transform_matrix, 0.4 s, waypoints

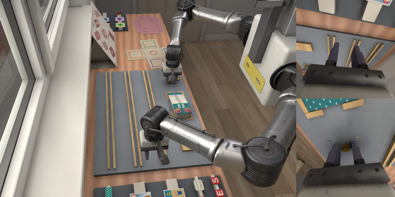R 405 -213 33, 0 0 -100, 100 5 0, 32. L 553 318 115, 0 0 -100, 100 5 0, 35. Base. Camera 638 891 894, -8 -74 -66, -100 8 3
right matrix: -0.047 0.999 -0.003 0.405 0.999 0.047 0.000 -0.213 0.000 -0.003 -1.000 0.033; gripper: 0.032
left matrix: -0.049 0.999 -0.002 0.553 0.999 0.049 0.001 0.318 0.001 -0.002 -1.000 0.115; gripper: 0.035
base: 0.000 0.000 0.000

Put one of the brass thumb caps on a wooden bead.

right matrix: -0.055 0.999 -0.003 0.405 0.998 0.055 0.004 -0.213 0.004 -0.003 -1.000 0.029; gripper: 0.010
left matrix: -0.049 0.999 -0.001 0.552 0.999 0.049 0.000 0.319 0.000 -0.001 -1.000 0.115
